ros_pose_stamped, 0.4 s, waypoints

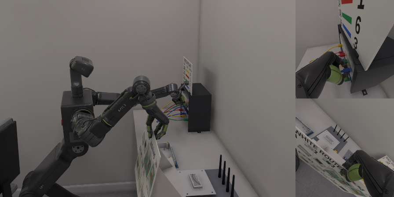R 321 -591 374, -27 1 -96, 96 0 -27, 0, tips 15 36 124, 21 49 125, 4 48 124, -11 46 120, -28 48 109. L 737 216 183, 55 -3 -84, -5 -100 0, 3, tips 14 -36 123, 17 -63 127, 7 -45 62, -10 -43 55, -22 -42 51. Base. Camera 71 -1679 905, 20 93 -32, 98 -21 -2
right_pose: {position: {x: 0.3207, y: -0.5912, z: 0.3740}, orientation: {x: -0.701, y: -0.700, z: 0.095, w: 0.100}}
right_gripper: {position: 0.0000}
right_thumb: {thumb_x: 0.0151, thumb_y: 0.0362, thumb_z: 0.1242}
right_index: {index_x: 0.0211, index_y: 0.0487, index_z: 0.1251}
right_middle: {middle_x: 0.0038, middle_y: 0.0479, middle_z: 0.1237}
right_ring: {ring_x: -0.0114, ring_y: 0.0459, ring_z: 0.1204}
right_little: {little_x: -0.0277, little_y: 0.0479, little_z: 0.1086}
left_pose: {position: {x: 0.7375, y: 0.2164, z: 0.1826}, orientation: {x: 0.958, y: -0.023, z: 0.287, w: 0.007}}
left_gripper: {position: 0.0031}
left_thumb: {thumb_x: 0.0137, thumb_y: -0.0360, thumb_z: 0.1227}
left_index: {index_x: 0.0170, index_y: -0.0629, index_z: 0.1270}
left_middle: {middle_x: 0.0065, middle_y: -0.0453, middle_z: 0.0624}
left_ring: {ring_x: -0.0098, ring_y: -0.0429, ring_z: 0.0555}
left_little: {little_x: -0.0220, little_y: -0.0420, little_z: 0.0508}
base: {forward: 0.0000, left: 0.0000, turn_left: 0.000}

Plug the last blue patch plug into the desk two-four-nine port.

right_pose: {position: {x: 0.3207, y: -0.5912, z: 0.3740}, orientation: {x: -0.703, y: -0.698, z: 0.097, w: 0.099}}
right_thumb: {thumb_x: 0.0141, thumb_y: 0.0661, thumb_z: 0.1102}
right_index: {index_x: 0.0189, index_y: 0.0309, index_z: 0.1164}
right_middle: {middle_x: 0.0047, middle_y: 0.0436, middle_z: 0.1216}
right_ring: {ring_x: -0.0111, ring_y: 0.0420, ring_z: 0.1178}
right_little: {little_x: -0.0281, little_y: 0.0480, little_z: 0.1087}
left_pose: {position: {x: 0.7355, y: 0.2168, z: 0.1866}, orientation: {x: 0.958, y: -0.026, z: 0.285, w: 0.009}}
left_gripper: {position: 0.0181}
left_thumb: {thumb_x: 0.0145, thumb_y: -0.0244, thumb_z: 0.1247}
left_index: {index_x: 0.0152, index_y: -0.0702, index_z: 0.1258}
left_middle: {middle_x: 0.0065, middle_y: -0.0443, middle_z: 0.0699}
left_ring: {ring_x: -0.0098, ring_y: -0.0401, ring_z: 0.0609}
left_little: {little_x: -0.0216, little_y: -0.0399, little_z: 0.0544}
base: {forward: 0.0003, left: 0.0001, turn_left: -0.001}
